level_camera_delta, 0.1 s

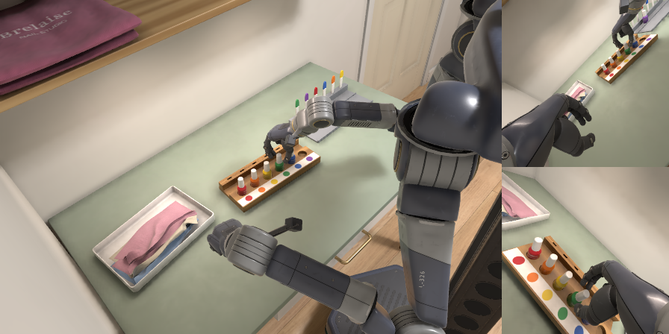R 18 817 865, -5 100 0, -81 -4 58, 34, tips 15 23 125, 24 71 125, 6 71 125, -10 41 61, -22 40 55. L -92 737 475, -4 100 8, 47 9 -88, 21, tips 15 -28 124, 23 -65 125, 6 -65 125, -10 -40 66, -21 -39 59. Base. Camera 895, -6 70 71, 100 8 0

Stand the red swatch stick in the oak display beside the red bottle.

R500498500500500500501t500500500i500501500m500500500r500501503l501499504 L500500500500500500501t500500500i500499500m500499500r500500500l501500499 B500500500
